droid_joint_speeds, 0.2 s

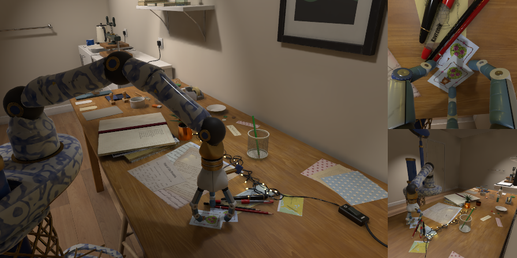R joints 74 67 -32 63 30 56 59, 44 -604 771, -8 -2 -100, -96 -27 8, 72, tips 0 -44 147, 38 22 147, -38 22 147. Torso joints 499. Camera -615 -768 1349, 87 28 -42, 29 -96 -4

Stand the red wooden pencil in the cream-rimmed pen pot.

[0.09, 0.17, -0.03, -0.39, 0.00, 0.21, 0.20, 0.50, 0.000, 0.000, 0.000, 0.000, 0.000, 0.000, 0.000, 0.000, 0.000, 0.000]
